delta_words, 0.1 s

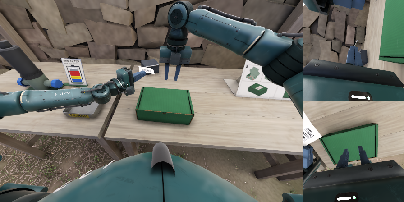R 87 244 389, 1 100 0, 99 -1 -11, 31. L -43 255 435, 69 1 72, -1 100 -1, 0. Base. Head 4 45. Camera 1207, 0 71 70, 100 0 0

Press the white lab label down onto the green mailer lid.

R right 0 L right 27 down 3 near 59 cw 4 tipright 1 open 1 B500500500
